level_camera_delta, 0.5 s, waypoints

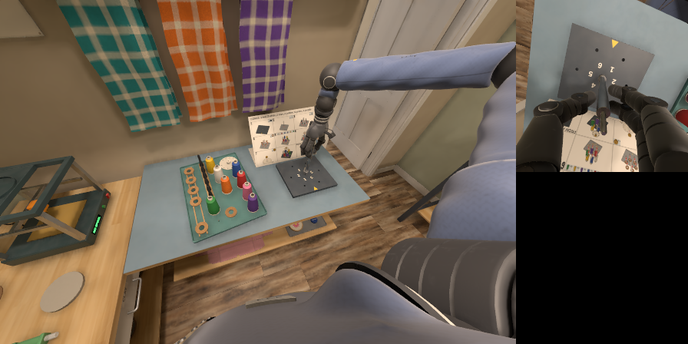R 272 578 678, 0 100 0, -84 0 -54, 19, tips 0 -21 177, 15 19 178, -15 20 178. Base. Camera 764, 0 73 68, 100 0 0

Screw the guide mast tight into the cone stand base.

R498500501499393500501t500500500i500500500m500501500 B500500500
